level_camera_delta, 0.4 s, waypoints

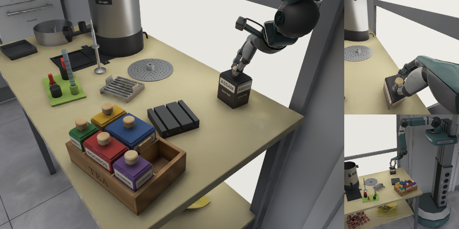R 173 368 667, -39 92 11, 27 0 96, 20, tips 15 27 125, 24 61 126, 6 64 125. Camera 473, 0 62 79, 100 1 0

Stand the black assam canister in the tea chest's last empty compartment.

R500500500500500500484t500508498i499493498m500496500
